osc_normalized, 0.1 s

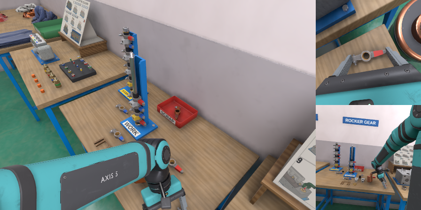R 536 45 22, -7 -50 -86, -99 13 0, 98. Base. Camera 406 -83 633, 43 63 -65, 82 -57 0

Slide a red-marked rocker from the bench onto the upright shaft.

[0.017, 0.053, 0.119, -0.005, -0.012, 0.070, -0.60, 0.000, 0.000, 0.000]
